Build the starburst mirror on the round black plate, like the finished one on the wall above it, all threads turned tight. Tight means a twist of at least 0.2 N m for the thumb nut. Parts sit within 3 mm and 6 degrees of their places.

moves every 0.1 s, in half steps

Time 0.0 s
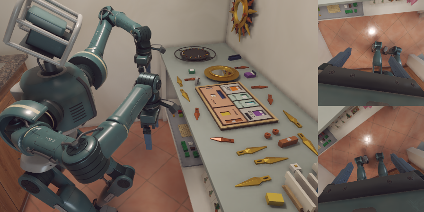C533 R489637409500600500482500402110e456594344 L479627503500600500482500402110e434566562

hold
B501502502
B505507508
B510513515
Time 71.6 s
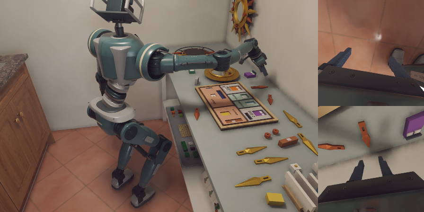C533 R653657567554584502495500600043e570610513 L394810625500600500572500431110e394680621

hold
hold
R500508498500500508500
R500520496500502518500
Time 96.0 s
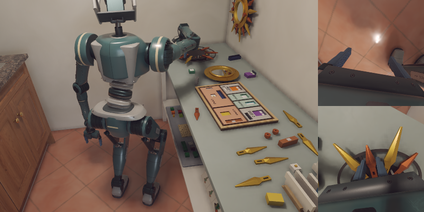C533 R541670675500600499433501575028e547616601 L362810592500600500596500472110e364680589

R500502502
R500504502
R500508502500500498500
R500510500
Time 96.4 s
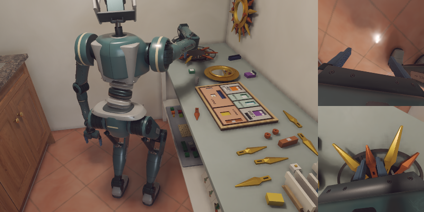C533 R542670676502600498434503575028e546616602 L362810592500600500596500472110e364680589

R500510500
R502508500500500500510
hold
hold
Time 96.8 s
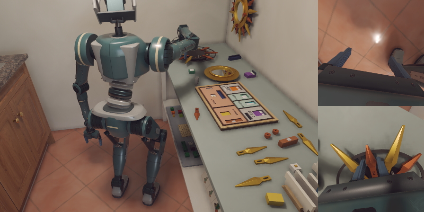C533 R542672675502600498434503575037e546617602 L362810592500600500596500472110e364680589

hold
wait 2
R498486500
R500470500
R502446494500498500500
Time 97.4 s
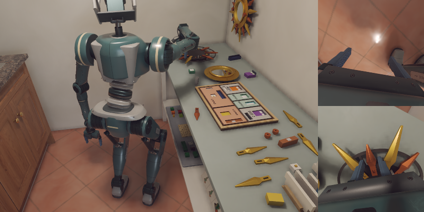C533 R542669676502600498434503575038e546615602 L362810592500600500596500472110e364680589

R508436486500494500509
R522444462500484502500
R537466436500472502500
R551486414500464502500
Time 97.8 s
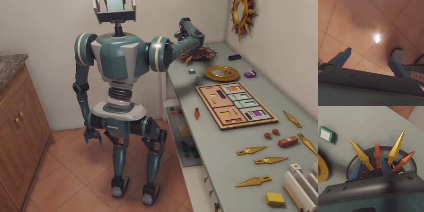C533 R546658668502600498426502567047e555611595 L362810592500600500596500472110e364680589

R557496401500458502500
R561502395500454502500
R561502393500454502500
R559502397500456502500
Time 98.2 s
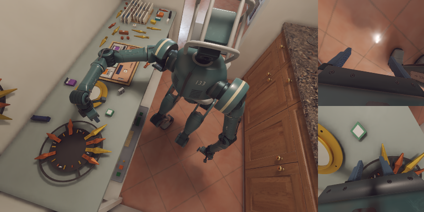C561 R421693337499600501567501426047e438647409 L622845310500600500423500564110e622715314

R487502609499460498500
R490500581499470498500
R495500553501480497500
R497502523
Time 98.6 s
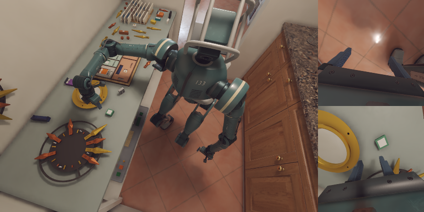C561 R419692355500600500582500443047e438647427 L622845310500600500423500564110e622715314

R499502507
R500500500500500500500
hold
B499500499
B497498493
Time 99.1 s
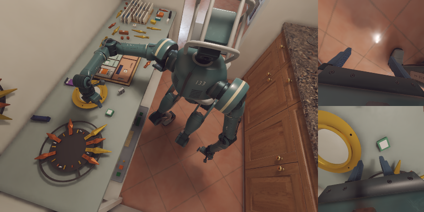C561 R419693356500600500583500444047e438647428 L622845310500600500423500564110e622714314

B492495481
B487491466
B481489453
B477486442
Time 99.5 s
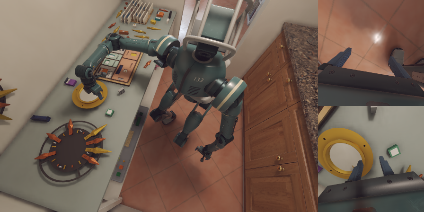C561 R417693375500600500578500437047e443647445 L616845311500600500429500570110e616714315

B473484433
B471483427
B469483424
B469483423
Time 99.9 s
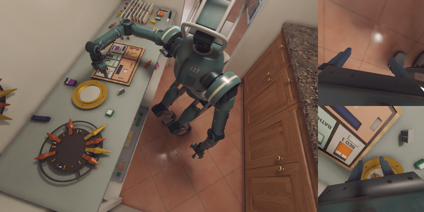C561 R421693420500600500563500423047e460647482 L602845316500600500445500583110e602714320

B470483426
B473484431
B476486439
B480489449
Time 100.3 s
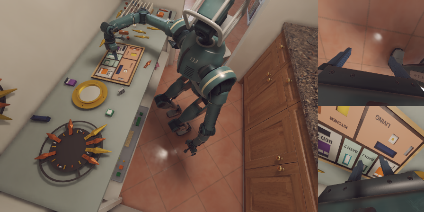C561 R433693462500600500546499411047e484647515 L589844324500600500463500593110e590714328

B485491462
B491494476
B497497489
B499497491
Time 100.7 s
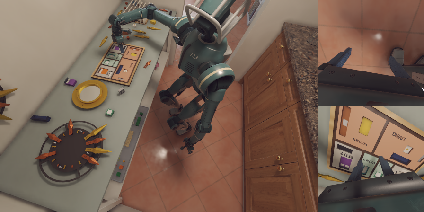C561 R440693478500600499539499408047e495647527 L585844328500600500470500596110e586714331

B499492482
B496484467
B494478452
B493473441
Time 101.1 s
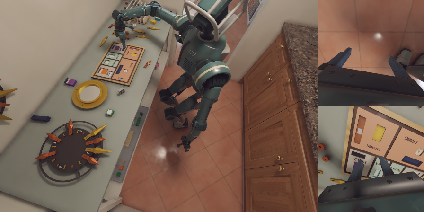C561 R445693495500600500531500405047e504647539 L576845333500600500479500598110e578714337

B492469432
B491467427
B490466423
B490466423
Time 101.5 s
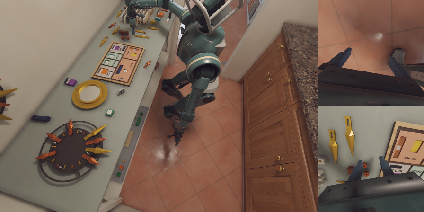C561 R463693536500600500510500401047e530647567 L558845350500600500499500600110e560714353

B491467426
B492469431
B493473439
B494478450
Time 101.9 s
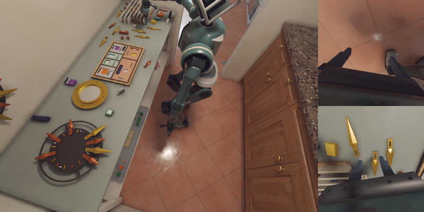C561 R488693571500600499490499400047e560647588 L543844370500600500520500598110e546714373

B495484463
B497490477
hold
hold
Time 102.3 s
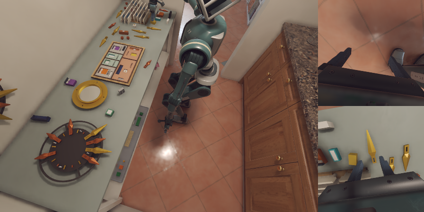C561 R500693583500600499482499402047e573647594 L539844378500600500527500596110e542714380

hold
hold
hold
R497512499
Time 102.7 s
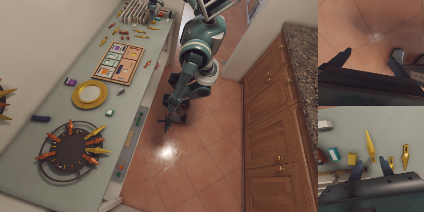C561 R499693582500600500483500401047e572647594 L539845378500600500527500596110e542714380

R497526499
R497550499
R498568501
R500580500
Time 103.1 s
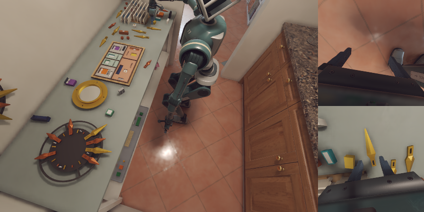C561 R499702582500600500483500402047e572650594 L539845378500600500527500596110e542714380

R500578500
R500558500
R500536500
R500516500
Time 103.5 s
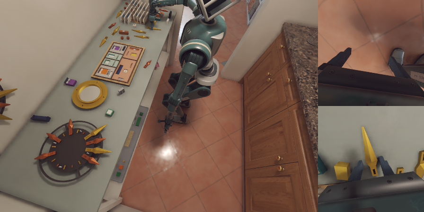C561 R499715582500600500483500402047e572654593 L539845378500600500527500596110e542714380

hold
R500500500
R500500500500500500475
hold
hold
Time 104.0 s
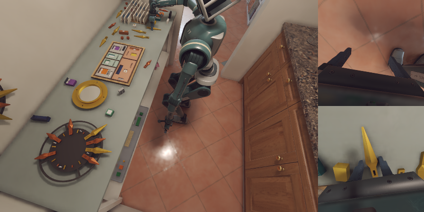C561 R499715582500600500483500402039e572655593 L539845378500600500527500596110e542714380

hold
hold
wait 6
R497500499
hold
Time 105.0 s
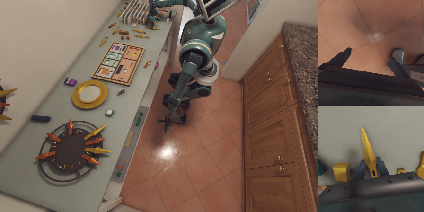C561 R498715582500600500483500402033e572655593 L539845378500600500527500596110e542714380

hold
hold
R500488500
R500470500
R500442500
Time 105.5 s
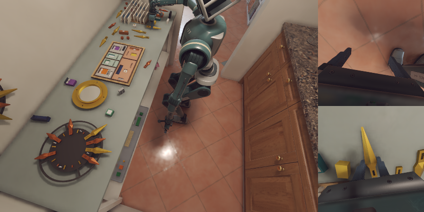C561 R498711582500600500483500401033e572654593 L539845378500600500527500596110e542714380

R500424500500498500500
R496416500500496500500
R486422498500492500500
R461446491500478500500
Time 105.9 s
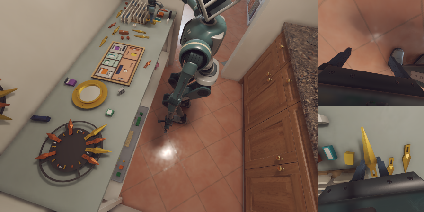C561 R496695582500600500487500401033e571649593 L539845378500600500527500596110e542714380

R432470484500462500500
R406490476502448499500
R392498474503440501500e398488449
R390500474501438502500
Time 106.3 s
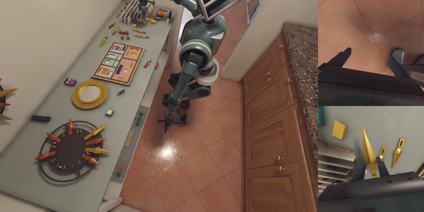C561 R477693577501600500526499403033e553648586 L539845378500600500527500596110e542714380

R396498478501442502500
R422500482501456502500
R449500490503472501500
R477502497501486502500
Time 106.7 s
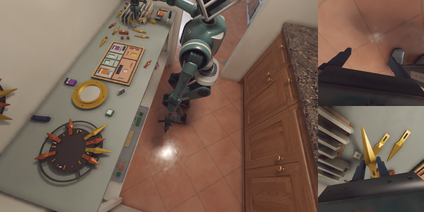C561 R462692574501600500551499414033e537645573 L539845378500600500527500596110e542714380

hold
hold
hold
hold
B500503504
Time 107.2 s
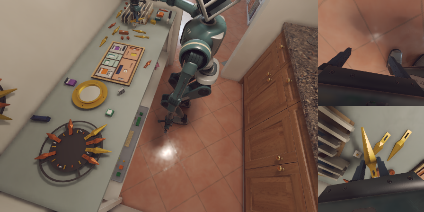C561 R462693574500600499552500415033e536645573 L539845378500600500527500596110e542714380

B501508511
R499498498 B502514518
B503520525
B504524532
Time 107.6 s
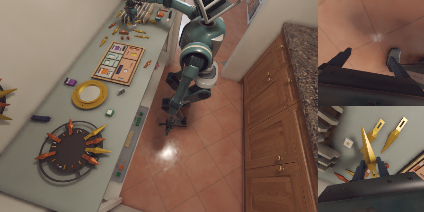C561 R453693560500600499557499418033e529645565 L542844369500600500521500598110e544715373

B504528538
B504532542
B504535546
B504537549
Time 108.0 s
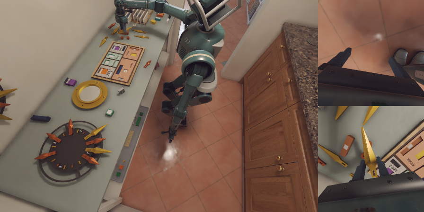C561 R436692530500600499567499426033e512645545 L548845351500600500509500600110e550714356

B504538550
B504538550
B504537549
B504535546
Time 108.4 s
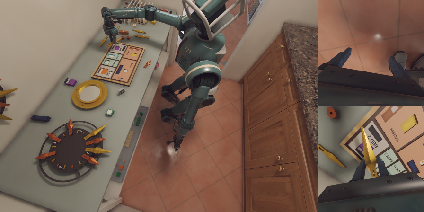C561 R422693492500600500577499436033e495645518 L559845332500600500494500600110e560714337

B504532543
B504529538
B503525533
B503520526
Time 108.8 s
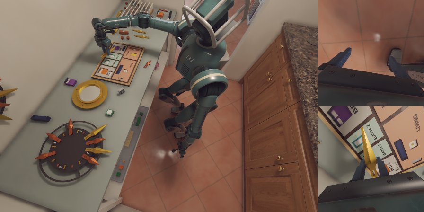C561 R415692463500600500583500445033e484645495 L569845318500600500484500599110e570714323

B502514520
B501509512
B501504506
B504504508
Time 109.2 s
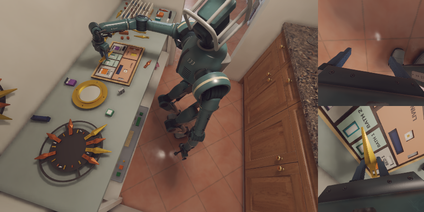C561 R414692454500600500585500448033e481645487 L572845315500600500480500598110e574714318

B510509518
B517518532
B523525544
B527530554
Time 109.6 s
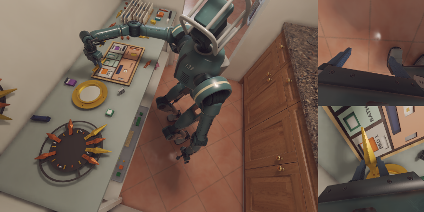C561 R405692428500600499590499456033e470645471 L576845305500600500471500596110e576715311

B530534561
B532537565
R499500498501500502500 B533538567
B533537566
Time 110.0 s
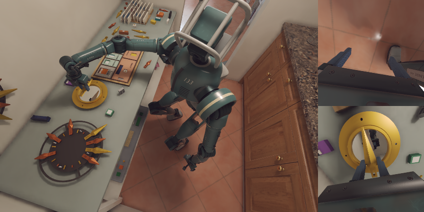C561 R395693377500600500597500474033e451645433 L586845289500600500453500588110e585714294

B531534562
B527530555
R501498502 B523525546
B518520536
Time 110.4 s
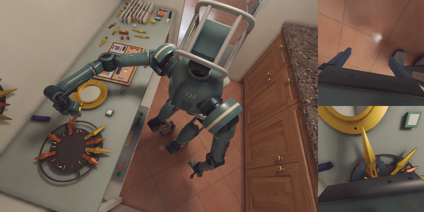C561 R394693335500600500599500489033e441645396 L596845277500600500440500580110e596714282

B512513524
hold
hold
hold
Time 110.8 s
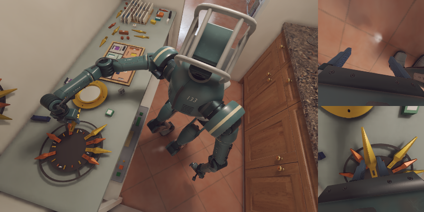C561 R394692327500600500600500492033e439645387 L599844275500600500438500578110e599714279

hold
hold
hold
hold
R503508501
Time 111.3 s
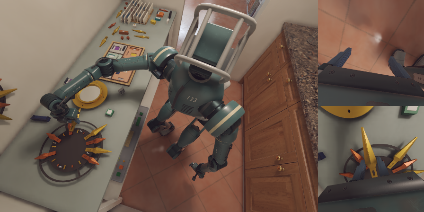C561 R394693327500600500600500492033e439645387 L599845275500600500438500578110e599714279

R503520503
R503540503
R503552501502498499500
R503548501
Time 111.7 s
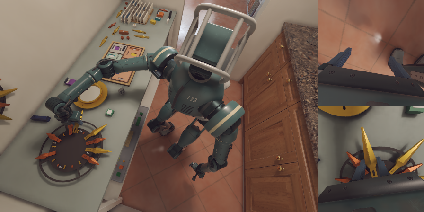C561 R395701328500600501600500493033e439649388 L599845275500600500438500578110e599715279

R501534502
R500516500
R500506500
hold
hold
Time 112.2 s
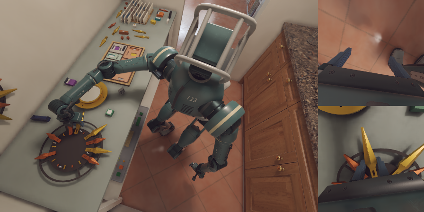C561 R395705328500600501600500493033e439651388 L599845275500600500438500578110e599714279

hold
hold
hold
R499498503
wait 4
R501500497
R501502497
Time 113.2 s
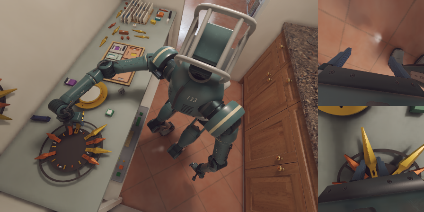C561 R395704328500600501600500493033e439651388 L599845275500600500438500578110e599714279

R501506497501500502500
R500510500
R500510500
R500510500
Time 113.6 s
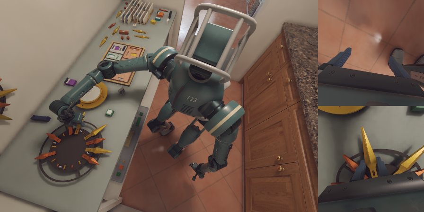C561 R395706328499600501600501493033e439651388 L599845275500600500438500578110e599714279

R500508500500500500510
hold
hold
hold
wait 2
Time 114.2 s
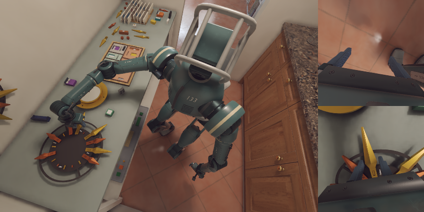C561 R395707328499600501600501493043e439652388 L599845275500600500438500578110e599714279

R500484500
R498468501500502500500
R496444506500506500500
R492434517500512500505
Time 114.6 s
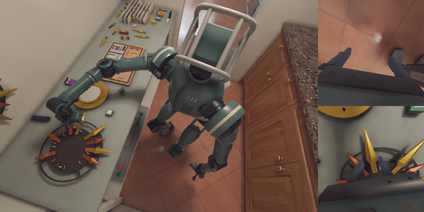C561 R395699329499600501600501490043e439649388 L599845275500600500438500578110e599714279

R478446545500528500500
R463468574499546498500
R451488596497560499500
R447496607497568499500
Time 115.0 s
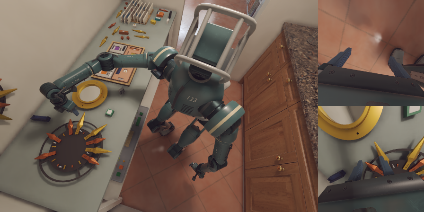C561 R387693345500600500590500457048e438646397 L599845275500600500438500578110e599715279

R446502609500570500500
R450502603500566500500
R461500579500550500500
R474500551500532500500
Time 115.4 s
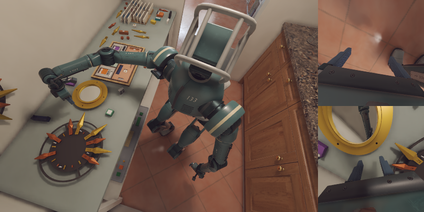C561 R378693364500600500564500424048e438646407 L599844275500600500438500578110e599715279

R487498521500516500500
R496500506
hold
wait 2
B499499499
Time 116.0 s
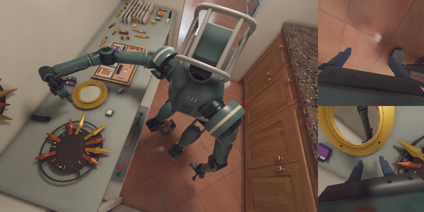C561 R377693365500600500561500421048e438646408 L599845275500600500438500578110e599714279

B497497492
B493494478
B488490462
B483486448
